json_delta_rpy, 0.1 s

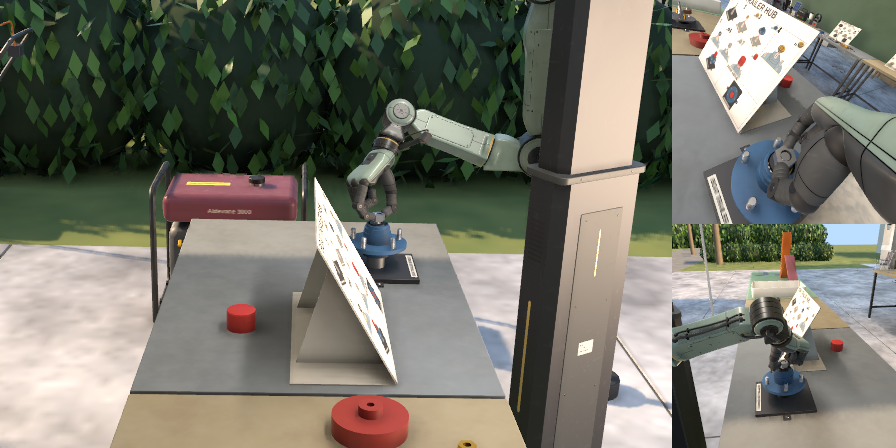R 167 354 124, -29 -2 -96, -11 99 2, 11, tips 23 34 129, 24 76 131, 8 53 76, -13 51 68. Base. Camera -1548 1551 816, 80 -51 -32, -53 -85 3

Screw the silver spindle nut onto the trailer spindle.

{"arm": {"position": {"x": -0.6, "y": -0.4, "z": 0.0}, "rotation": {"roll": 0.0, "pitch": 0.0, "yaw": -4.5}, "grip": 0.00}}
